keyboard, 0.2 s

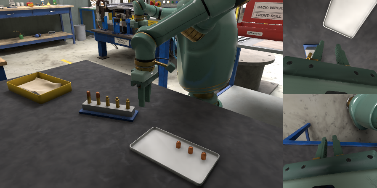R -16 292 1445, -1 100 0, 88 1 -48, 16. L 10 350 666, -1 100 -1, -47 -1 -88, 32. Base. Camera 486, 0 44 90, 100 0 0

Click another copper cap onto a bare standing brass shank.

L> d33 f1 s26
